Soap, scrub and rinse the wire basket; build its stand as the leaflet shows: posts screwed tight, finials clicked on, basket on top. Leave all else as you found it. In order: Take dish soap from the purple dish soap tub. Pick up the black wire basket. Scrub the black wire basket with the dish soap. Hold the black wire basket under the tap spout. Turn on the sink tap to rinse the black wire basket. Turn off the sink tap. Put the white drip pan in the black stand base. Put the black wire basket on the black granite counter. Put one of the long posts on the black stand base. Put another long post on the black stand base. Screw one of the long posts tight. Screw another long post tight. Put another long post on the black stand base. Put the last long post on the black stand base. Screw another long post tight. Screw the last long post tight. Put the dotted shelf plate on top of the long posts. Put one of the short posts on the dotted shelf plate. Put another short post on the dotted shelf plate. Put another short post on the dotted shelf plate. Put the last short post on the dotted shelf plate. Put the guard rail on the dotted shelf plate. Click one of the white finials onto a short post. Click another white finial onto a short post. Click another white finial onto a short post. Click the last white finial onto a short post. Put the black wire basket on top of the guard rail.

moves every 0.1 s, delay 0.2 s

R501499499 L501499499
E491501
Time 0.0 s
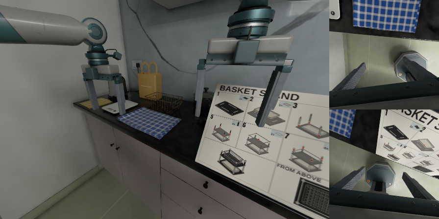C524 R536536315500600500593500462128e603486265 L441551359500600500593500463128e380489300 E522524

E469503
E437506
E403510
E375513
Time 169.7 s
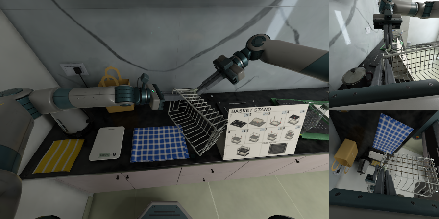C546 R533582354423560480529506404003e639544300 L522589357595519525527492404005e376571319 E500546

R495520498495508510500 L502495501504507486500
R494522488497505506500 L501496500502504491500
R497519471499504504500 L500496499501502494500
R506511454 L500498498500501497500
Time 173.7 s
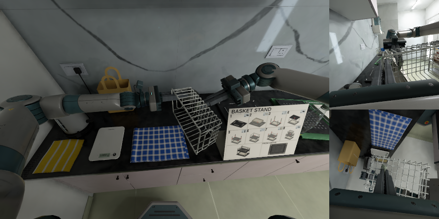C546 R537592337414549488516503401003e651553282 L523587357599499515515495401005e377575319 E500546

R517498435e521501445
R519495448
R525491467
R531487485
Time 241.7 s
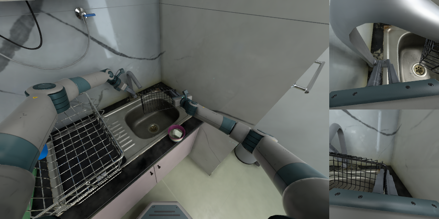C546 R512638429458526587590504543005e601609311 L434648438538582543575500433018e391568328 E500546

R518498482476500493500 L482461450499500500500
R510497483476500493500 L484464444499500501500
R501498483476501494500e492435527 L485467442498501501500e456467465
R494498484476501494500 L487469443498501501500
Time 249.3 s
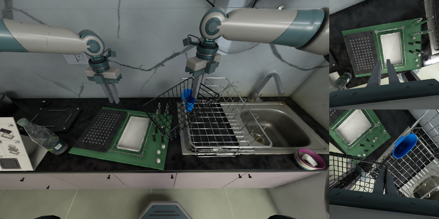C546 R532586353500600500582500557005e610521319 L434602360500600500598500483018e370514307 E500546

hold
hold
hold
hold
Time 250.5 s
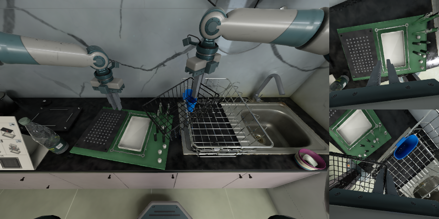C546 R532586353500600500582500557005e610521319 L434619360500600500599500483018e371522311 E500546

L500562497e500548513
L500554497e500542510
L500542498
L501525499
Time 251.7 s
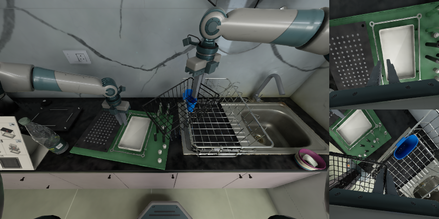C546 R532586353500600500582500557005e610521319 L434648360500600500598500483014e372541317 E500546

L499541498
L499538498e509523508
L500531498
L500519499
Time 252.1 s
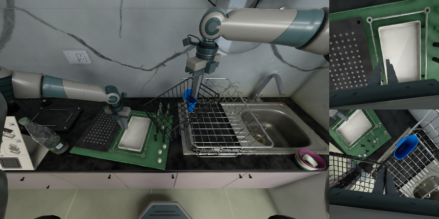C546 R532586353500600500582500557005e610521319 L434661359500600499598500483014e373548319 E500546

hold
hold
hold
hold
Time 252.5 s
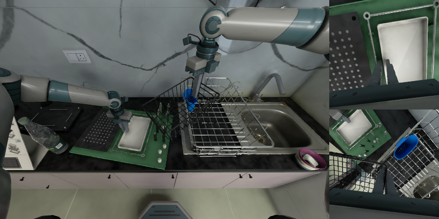C546 R532586353500600500582500557005e610520319 L434665359500600500598500483014e374550320 E500546

L500499498500500500486
hold
hold
L501499499
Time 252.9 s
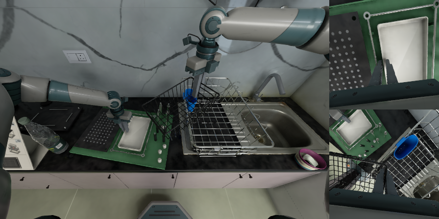C546 R532586353500600500582500557005e610520319 L434665359500600500598500483002e374551320 E500546

hold
hold
hold
hold
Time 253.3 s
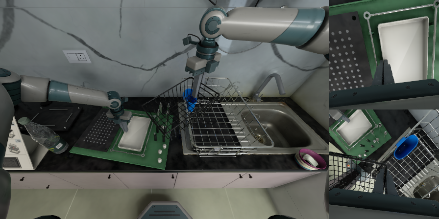C546 R532586353500600500582500557005e610520319 L434665359500600500599500483002e374551320 E500546

L500491499
L500477499
L500460499500504500500
L501447499500511500500e492470492
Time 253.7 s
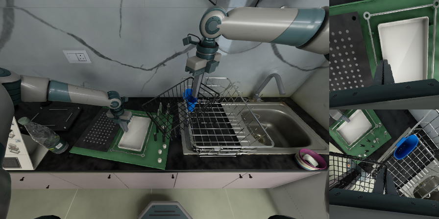C546 R532586353500600500582500557005e610520319 L434663359500600500598500483002e374549319 E500546

L497446500500517500500e492470491
L491452503500521500500e491474490
L481467508500522500500e489485489
L471481514500523500500e488494489
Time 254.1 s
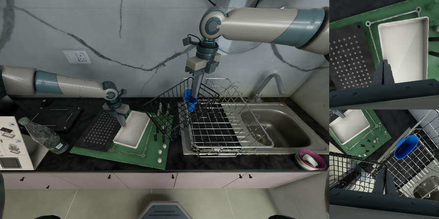C546 R532586353500600500582500557005e610521319 L433647360500600500595500467002e371540316 E500546

L463493519500523500500
L458499521500523500500
L456502521500523500500
L456502522501524500500
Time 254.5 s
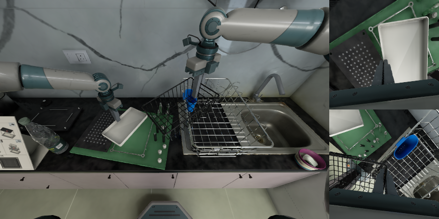C546 R532586353500600500582500557005e610521319 L422643365500600500583500444002e366539312 E500546

L456503522501524500500
L456503522501524500500e495509497
L456503522501523500500e496508497
L456502522501523500500e499509501
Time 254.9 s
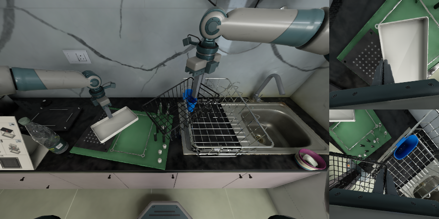C546 R532586353500600500582500557005e611521319 L408645373501600500564499423002e362543309 E500546

L457502522501523501500e500510501
L457502522501524501500e501512502
L461502520501521501500e504512506
L467502516500518500500
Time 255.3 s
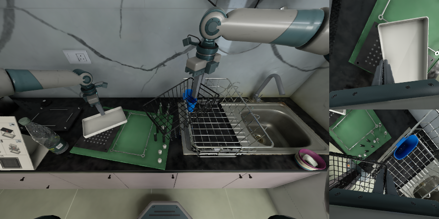C546 R532586353500600500582500557005e611521319 L393646380501600500542500409002e361545308 E500546

L477501511500512500500
L488500505500507500500
hold
hold
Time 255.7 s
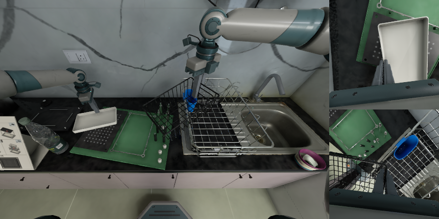C546 R532586353500600500582500557005e611521319 L384647385501600500526500403002e362548308 E500546

hold
hold
hold
L501498499
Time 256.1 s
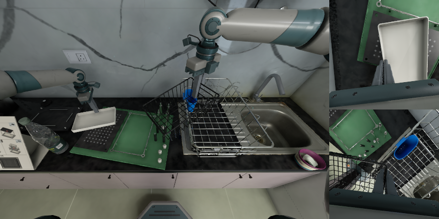C546 R532586353500600500582500557005e611521319 L384647385501600500525500403002e361548308 E500546

L502498499
hold
L502498499
hold
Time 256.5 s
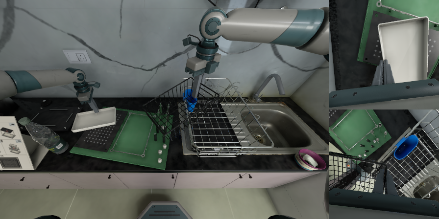C546 R532586353500600500582500557005e611521319 L384647386501600500525500403002e362548308 E500546

hold
hold
B499507498
B498519494
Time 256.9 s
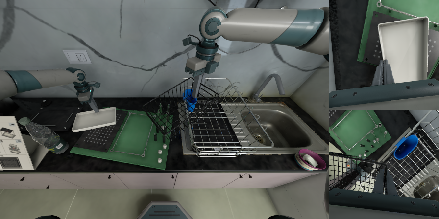C546 R532586353500600500582500557005e611521319 L384647386501600500525500403002e362548308 E500546

B497533489
B497544485
B496554483
B495561481
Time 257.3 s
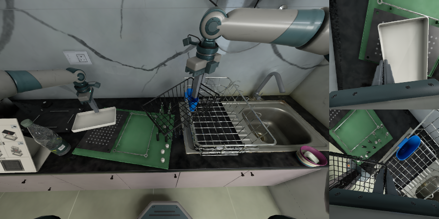C546 R531586353499600500582500557005e609521319 L383646386500600500525500403002e360548308 E500546

B494564480
B495563480
B495559481
B496552483
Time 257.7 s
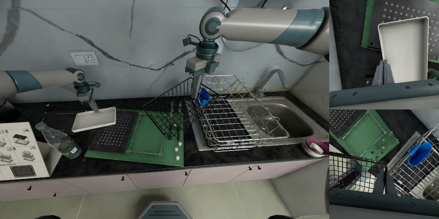C546 R532586353500600500582500557005e611521319 L384647386501600500525500403002e362548309 E500546

B497542486
B498530490
B498517495
B498509498
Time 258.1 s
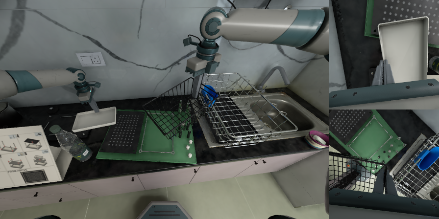C546 R533586353500600500582500557005e613521319 L385647386501600500525500403002e364548309 E500546

B497512496
B495524491
B492538487
B489550484
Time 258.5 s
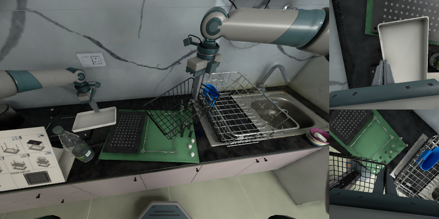C546 R531587353499600500582501557005e608521319 L383646386500600500525500403002e359548308 E500546

B487558481
B486563479
B486563479
B487560480
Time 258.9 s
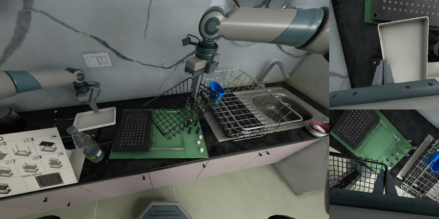C546 R532586353500600500582500558005e611521319 L384647386501600500526500403002e362548308 E500546

B489553482
B491545484
B493534488
B495521493
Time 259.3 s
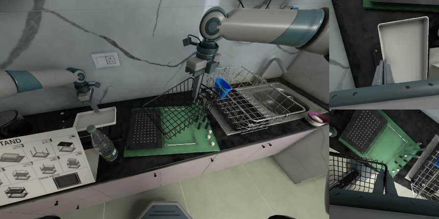C546 R532586353500600500582500557005e612521320 L385647386501600500525500403002e363548309 E500546

hold
hold
hold
hold
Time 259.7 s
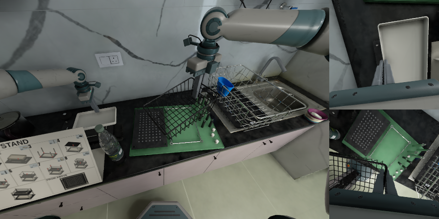C546 R533586353500600500582500557005e612521319 L385647386501600500525500403002e363548309 E500546

hold
hold
hold
hold
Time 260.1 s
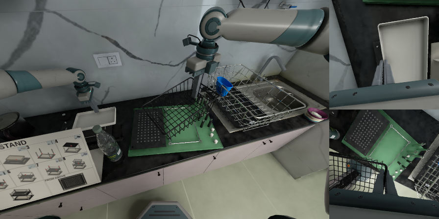C546 R532586353500600500582500557005e611521319 L384647386501600500525500403002e362548308 E500546

hold
hold
hold
hold
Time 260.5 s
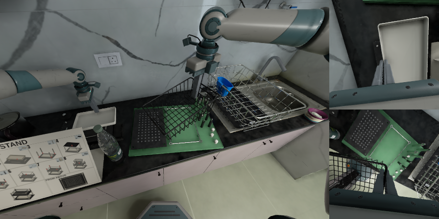C546 R532586353500600500582500557005e610521319 L384647386501600500525500403002e361548309 E500546

L490503496
L479509493
L465516489500499500500
L457520486
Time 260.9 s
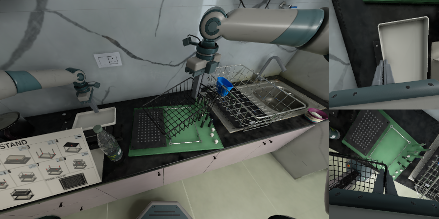C546 R532586353500600500582500557005e610521319 L381648385501600500525500403002e361549308 E500546

L453522485e489516489
L457523487e493514492
L469522490500499501500
L482521494
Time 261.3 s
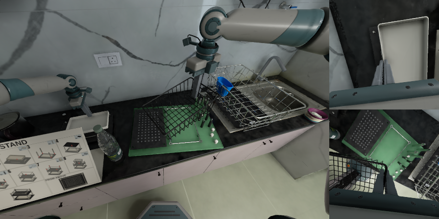C546 R532586353500600500582500557005e611521319 L367655381501600500526500403002e356553303 E500546

R502499499 L493519496
L498516498
L501511498
hold
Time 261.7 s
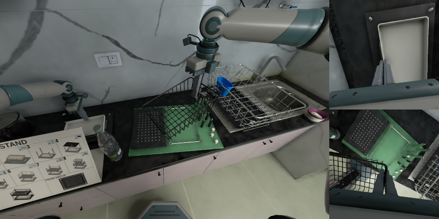C546 R532586353500600500582500557005e611521319 L362662380500600500527500404002e356557303 E500546

hold
hold
hold
R494501500500506501500 L501499499501500499512
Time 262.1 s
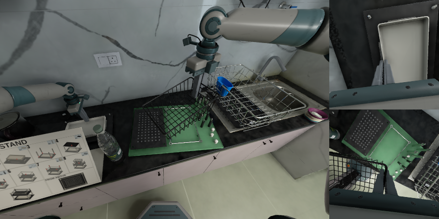C546 R532586353500600500582500557005e611521319 L362664380499600500527500404002e357558304 E500546

R488504502500512502500
R480507504500518502500
R476509505500521502500 L501497499
R474510506500524503500 L501486499
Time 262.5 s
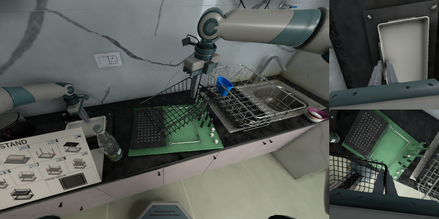C546 R529587354499600501588500548005e608521321 L362664380500600500527500404014e356558303 E500546

R473511506500525503500 L501472498500498500500
R473511506500525503500 L502457496500493500500
R473511505501525503500e477500511 L504449492500487500500e491474490
R473510505501525503500 L507449483500482500500e488471484
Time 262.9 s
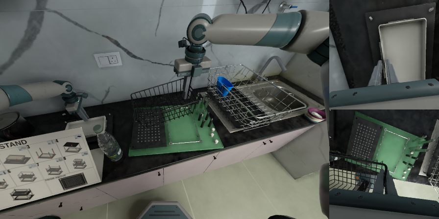C546 R520591356497600501598502522005e602521324 L362657379500600500529500404014e355555301 E500546

R473510506501525504500 L510454474500480500500
R473510506501524504500 L513459467499479500500
R473511506501524503500 L514462464499478499500
R473510506501524503500 L515463464499478499500
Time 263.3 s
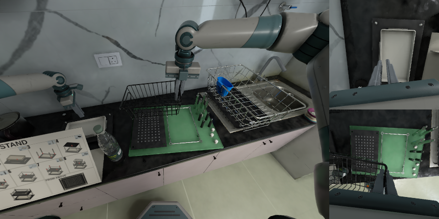C546 R511596359496600504600505493005e594521328 L365643373500600501549501413014e349546293 E500546

R473510506501525503500 L515463464499478499500
R473510506501525504500 L515463464499478500500
R473511507501525504500 L515464465499479500500
R473511506501524503500e472502507 L513469469499482500500e491490480
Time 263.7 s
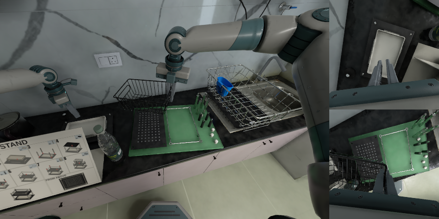C546 R502600361495600506593507465005e586522331 L370631362500600501569501428014e343541283 E500546

R473510507501525503500 L511475476499486499500
R473510506501525503500 L507485484499491499500
R473510507501525504500 L504492492
R474511507501524503500
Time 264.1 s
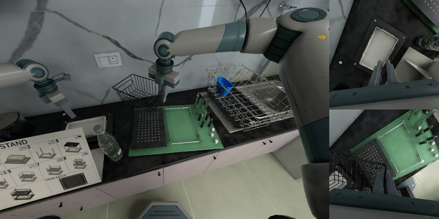C546 R492603364495600508579509440005e577522333 L373622354500600501581500441014e340539276 E500546

R474510507502524503500
R474510506502525503500
R474510506502525503500
R474510506501525503500
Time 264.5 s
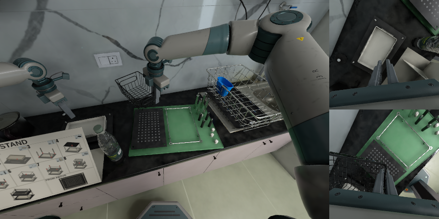C546 R483607366495599511559512420005e567524335 L373622353500600500582500442014e340539275 E500546

R474510506501524503500e469504502
R478509505502521503500e472502501
R482506504502516503500e477503501
R490503502502510502500
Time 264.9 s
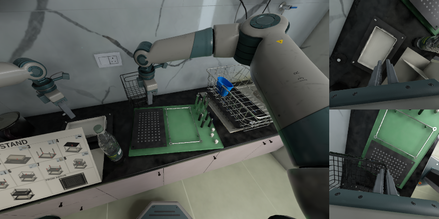C546 R475611369496599512534513407005e557525336 L373622353501600500582500442014e340539275 E500546

hold
hold
hold
hold
